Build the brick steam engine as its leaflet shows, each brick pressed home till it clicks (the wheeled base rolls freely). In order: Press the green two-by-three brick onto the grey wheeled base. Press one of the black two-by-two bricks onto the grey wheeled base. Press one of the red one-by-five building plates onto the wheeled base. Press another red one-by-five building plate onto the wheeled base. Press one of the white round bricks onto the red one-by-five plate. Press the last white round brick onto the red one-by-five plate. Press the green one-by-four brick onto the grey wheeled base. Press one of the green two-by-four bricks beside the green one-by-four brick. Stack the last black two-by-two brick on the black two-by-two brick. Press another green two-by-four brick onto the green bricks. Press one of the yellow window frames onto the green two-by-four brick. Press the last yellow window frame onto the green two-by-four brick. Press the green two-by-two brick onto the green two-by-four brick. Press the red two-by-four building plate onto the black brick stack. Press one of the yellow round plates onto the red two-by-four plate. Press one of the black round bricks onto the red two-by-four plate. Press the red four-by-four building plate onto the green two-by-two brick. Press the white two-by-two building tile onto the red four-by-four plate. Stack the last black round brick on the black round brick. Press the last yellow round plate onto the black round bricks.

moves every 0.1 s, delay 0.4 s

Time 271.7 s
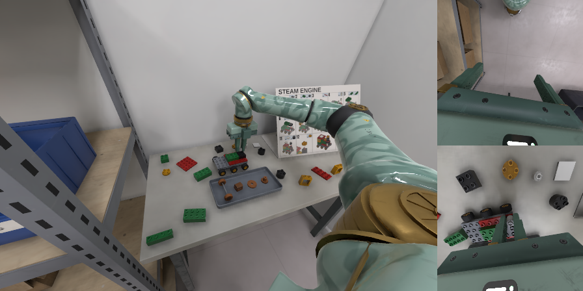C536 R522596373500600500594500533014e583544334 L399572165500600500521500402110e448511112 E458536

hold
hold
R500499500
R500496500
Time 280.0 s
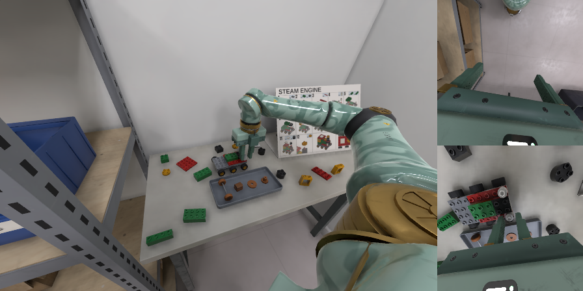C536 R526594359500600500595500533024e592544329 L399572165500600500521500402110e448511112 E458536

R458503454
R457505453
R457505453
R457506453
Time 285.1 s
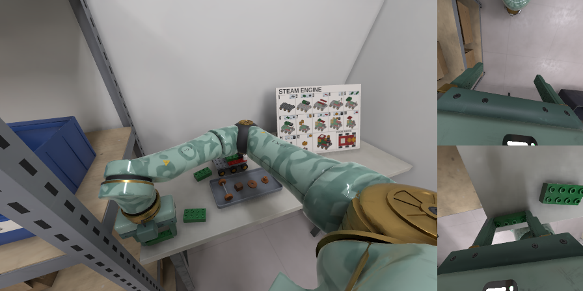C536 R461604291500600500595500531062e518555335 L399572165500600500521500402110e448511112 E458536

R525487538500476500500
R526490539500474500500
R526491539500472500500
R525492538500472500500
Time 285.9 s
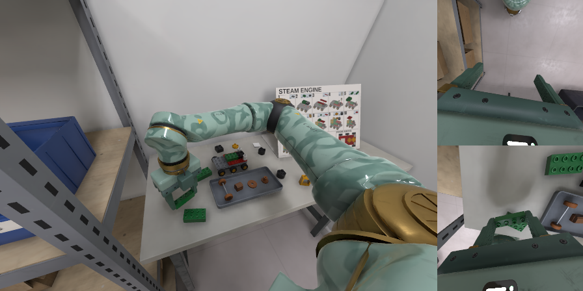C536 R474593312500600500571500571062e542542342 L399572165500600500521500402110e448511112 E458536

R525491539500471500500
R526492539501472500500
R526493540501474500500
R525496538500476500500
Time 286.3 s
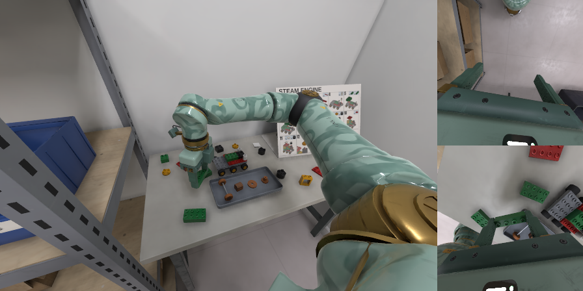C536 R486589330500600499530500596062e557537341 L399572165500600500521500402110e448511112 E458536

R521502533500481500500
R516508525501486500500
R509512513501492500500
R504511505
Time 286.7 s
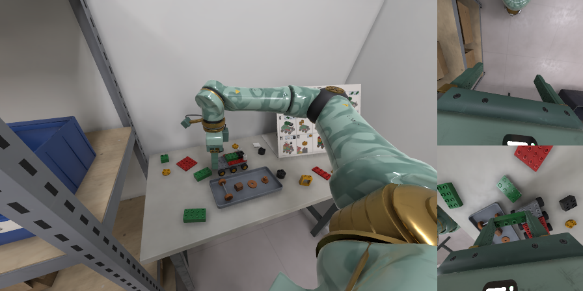C536 R497586348500600500489500599062e569535339 L399572165500600500521500402110e448511112 E458536

R501507501
hold
hold
hold
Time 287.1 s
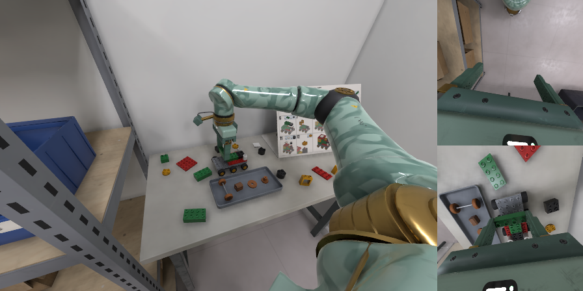C536 R504588358500600500468500595062e573535337 L399572165500600500521500402110e448511112 E458536

R499504500
R499508501500499500500
R500510501
R502509501
R502507500
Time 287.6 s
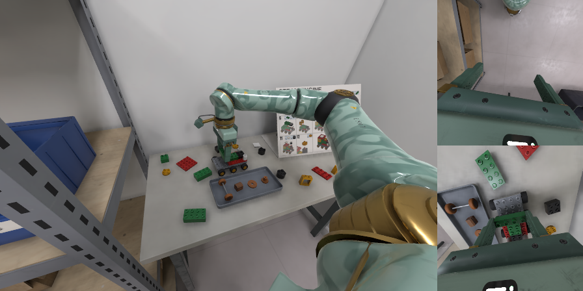C536 R504590359500600500467500595062e573536337 L399572165500600500521500402110e448511112 E458536

R501504500
R501503499
R502502498
R501504498
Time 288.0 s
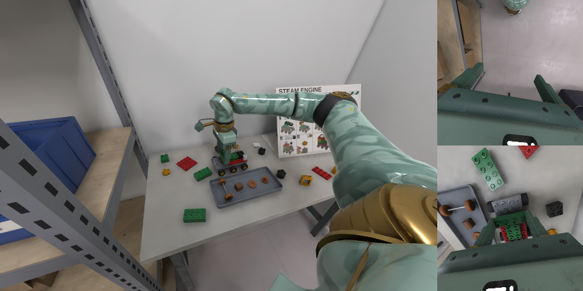C536 R504594359500600500467500594062e573538338 L399572165500600500521500402110e448511112 E458536

R500506499
R500508499
R501510500
hold
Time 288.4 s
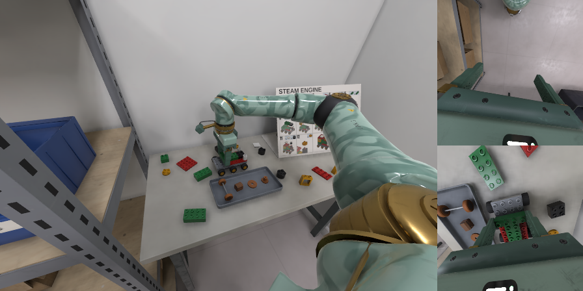C536 R504596359500600500467499594062e574538337 L399572165500600500521500402110e448511112 E458536

hold
hold
hold
R501503500
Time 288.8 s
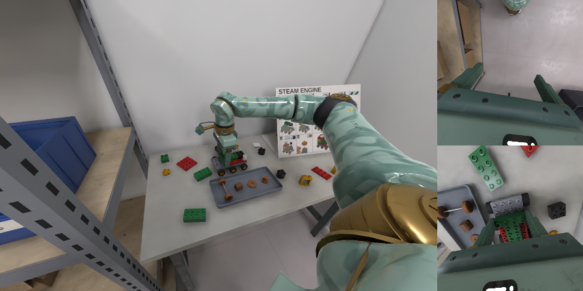C536 R504597359499600501467499594062e574539338 L399572165500600500521500402110e448511112 E458536

R501500500499500499510
R501499499
hold
hold
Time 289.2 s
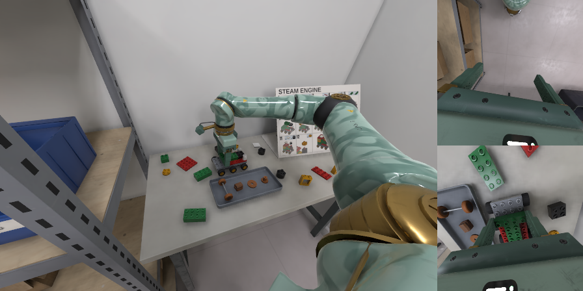C536 R504597359499600501467499594062e574539338 L399572165500600500521500402110e448511112 E458536

R500499500
R500496500
R500490499
R498483495500497500500
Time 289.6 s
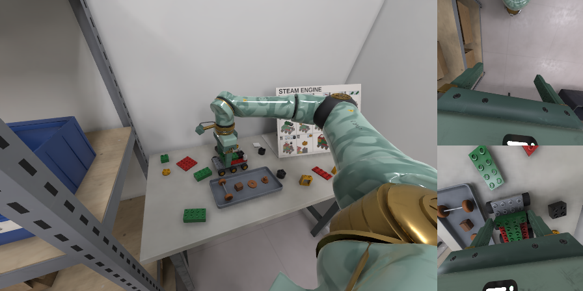C536 R504596359500600500467500594072e574539338 L399572165500600500521500402110e448511112 E458536

R495479489500493500506
R490484476500486500500
R485492464500479500500
R483499458500474500500
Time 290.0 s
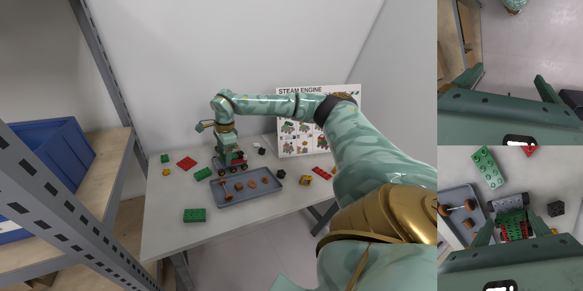C536 R504594358500600500466500594072e574538338 L399572165500600500521500402110e448511112 E458536

R483502458499471500500
R483504458499469500500e484495504
R483505458499469500500e480493504
R484505459499470500500e477495504
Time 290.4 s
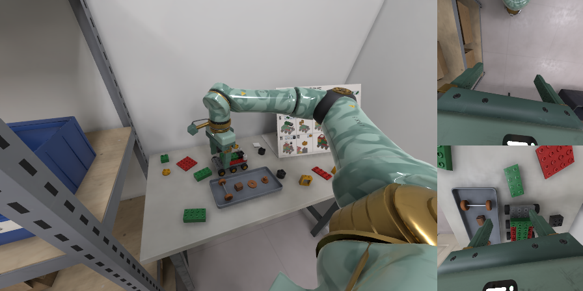C536 R499588347500600501445499583078e572535338 L399572165500600500521500402110e448511112 E458536

R484505459499470501500e475499504
R483506458499471501500
R483508459499473500500
R486510465499478500500
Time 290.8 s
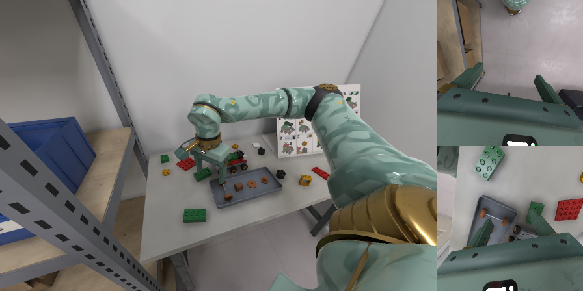C536 R492591329500600501414500550078e564533340 L399572165500600500521500402110e448511112 E458536

R489511473499484501500
R493511483499490501500
R497510491500494500500
R499505497500497500500
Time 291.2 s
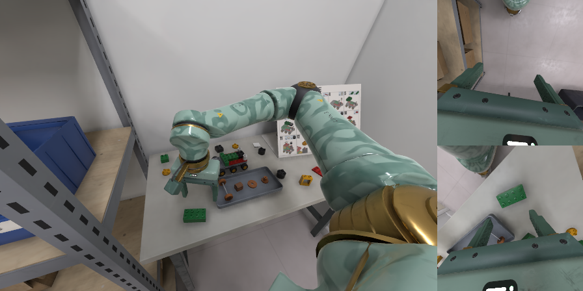C536 R485593312500600501401500511078e552533341 L400572165500600500521500402110e448511112 E458536

R500502499
hold
hold
hold
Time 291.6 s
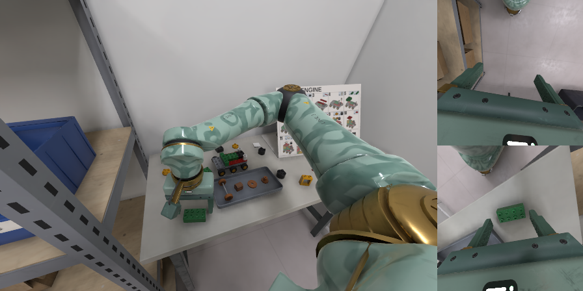C536 R482598305500600500400500497078e545534341 L399572165500600500521500402110e448511112 E458536

hold
R500500500
R500503501
R499505501
R499505501
R500505501
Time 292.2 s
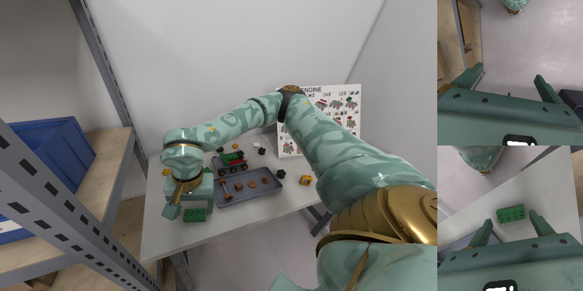C536 R482598305500600500400500497078e544535342 L399572165500600500521500402110e448511112 E458536

R500505500
R500505500
R500505500
R500506500
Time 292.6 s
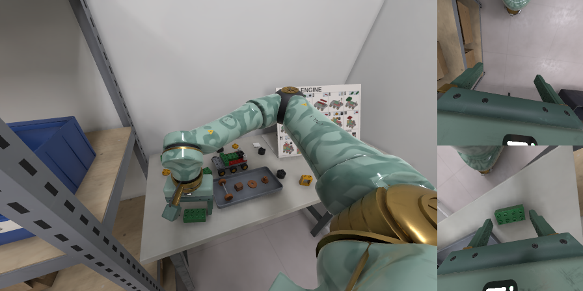C536 R482600306500600500400500497078e544536342 L399572165500600500521500402110e448511112 E458536

R500506500
R500505500
R501504500
hold
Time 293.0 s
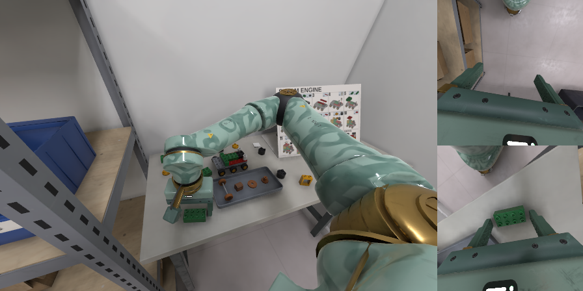C536 R482603306500600500400500497078e544537342 L399572165500600500521500402110e448511112 E458536

R501501499
R500500499500500500460
R500500500500500500460
R500500500500500500460
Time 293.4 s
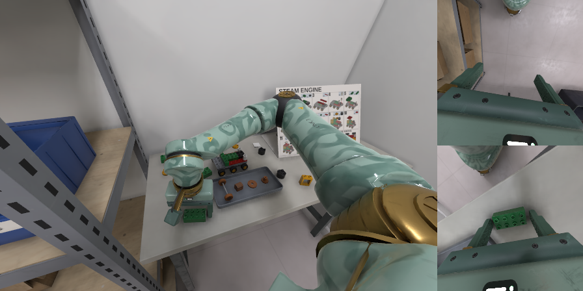C536 R482605306500600500400500497078e544538342 L399572165500600500521500402110e448511112 E458536

R500500500500500500490
R500500500500500500490
R501500500500500500490
hold
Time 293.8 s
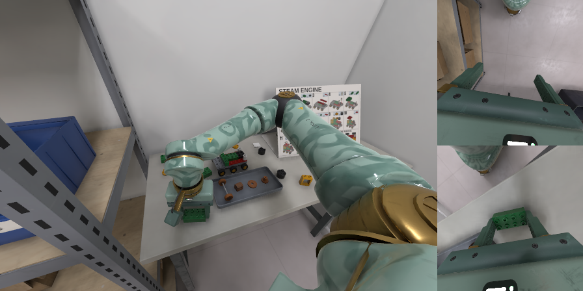C536 R482605306500600500400500497062e544539342 L399572165500600500521500402110e448511112 E458536

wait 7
R500496500
R501491501500501500500
R503484506500505500500
R505480514500510500500
R508480524500517500500
R511482533500523500500
R512485538501527500500
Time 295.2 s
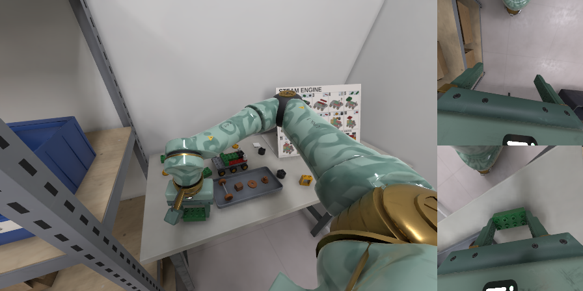C536 R482603306500600500400500497062e544538342 L400572165500600500521500402110e448511112 E458536

R513487539501529500500
R513489539501530499500
R513489539500530499500
R513489538501530500500
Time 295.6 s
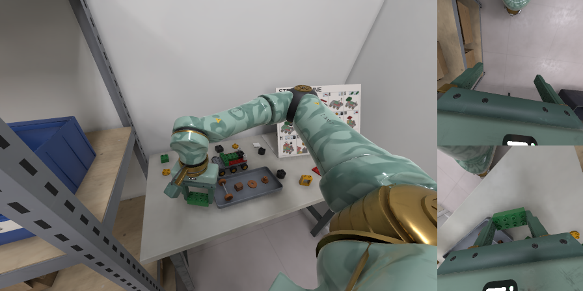C536 R485595316500600500402500521062e553535341 L399572165500600500521500402110e448511112 E458536

R514489539501530500500
R514491540501529499500
R513493540501526499500
R511500534501521500500
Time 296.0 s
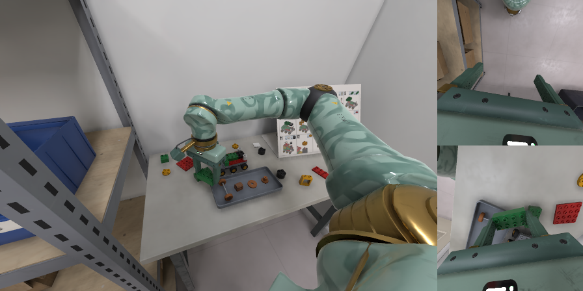C536 R491590333500600499421500561062e563534340 L399572165500600500521500402110e448511112 E458536

R509507525501515500500
R505511514501508500500
R502511505
R500506500
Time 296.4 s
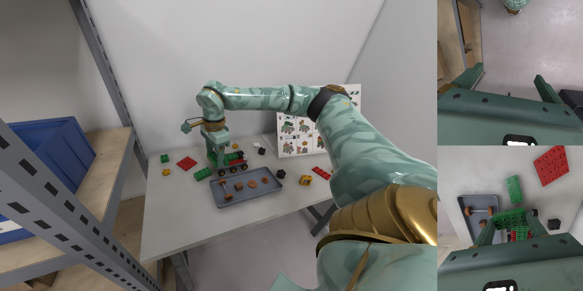C536 R496586350500600500453500588062e568534339 L399572165500600500521500402110e448511112 E458536

R500501500500500500500
hold
hold
R499500499
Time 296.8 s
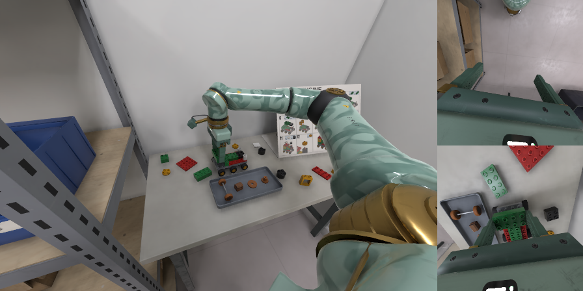C536 R499590357500600500466500594062e569536339 L399572165500600500521500402110e448511112 E458536

R498501500
R499505500
R501508500
R502509500
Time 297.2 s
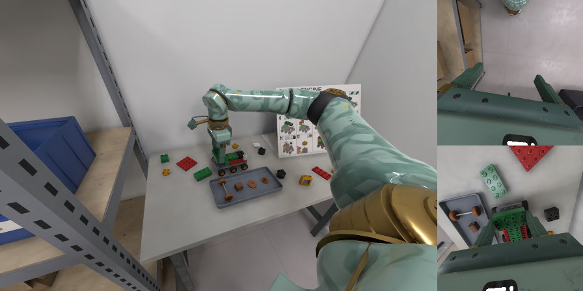C536 R499591357500600500467500594062e569536339 L399572165500600500521500402110e448511112 E458536

R502509500
R502507500
R501504500
R501502499
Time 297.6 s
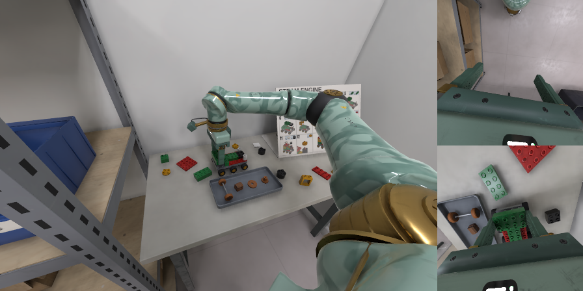C536 R498592357500600500466500594062e569537339 L399572165500600500521500402110e448511112 E458536

R501503498
R501506499
R501509499
R501512499
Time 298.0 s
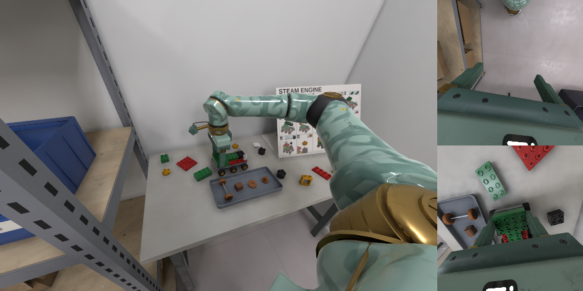C536 R499596357500600500466500594062e569538339 L399572165500600500521500402110e448511112 E458536

R501514499
R502513499
hold
hold
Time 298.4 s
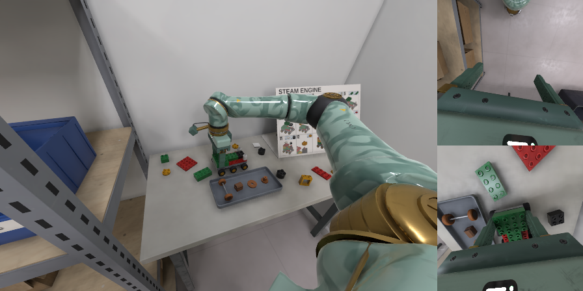C536 R499596357499600501467499594062e569539339 L399572165500600500521500402110e448511112 E458536

hold
hold
R502513500
R502514500
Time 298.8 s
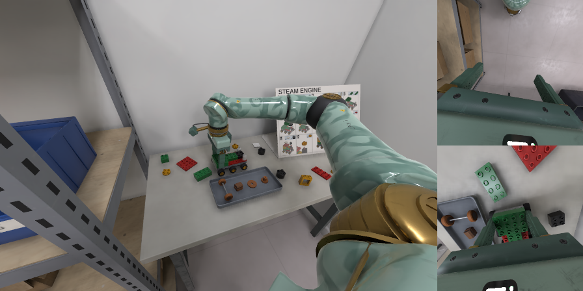C536 R499597358499600501467499594062e569539340 L399572165500600500521500402110e448511113 E458536

R503515500
R503516500
hold
hold
hold
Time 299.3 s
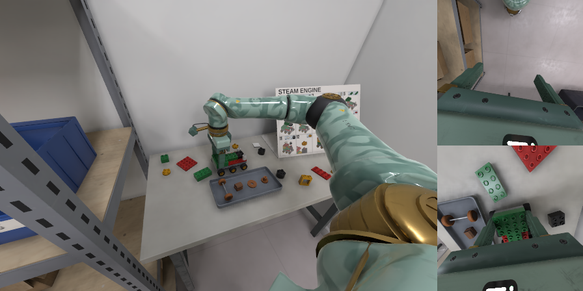C536 R498597358499600500466499594062e569539340 L399572165500600500521500402110e448511113 E458536

hold
R503514500
R503508500
R502502500500501499510
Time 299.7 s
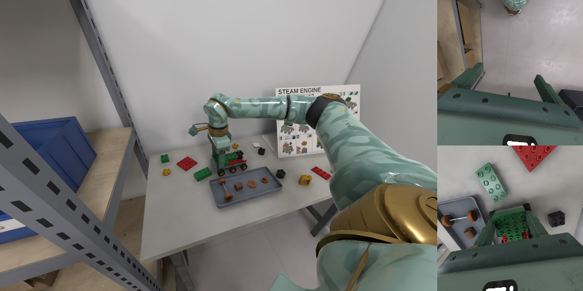C536 R498597358499600500466499594062e569539340 L399572165500600500521500402110e448511113 E458536

R502500499
hold
hold
R500499500
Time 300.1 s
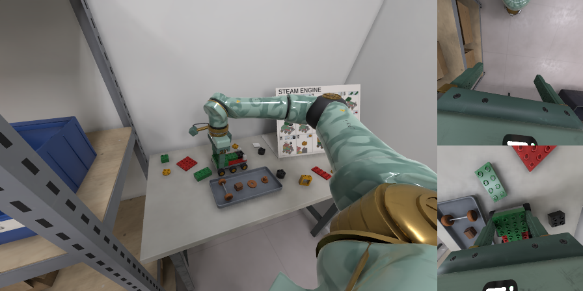C536 R499597357499600500466499594062e569539339 L399572165500600500521500402110e448511112 E458536

R500496500
R500491501
R500483503500499500500
R500479508500498500474
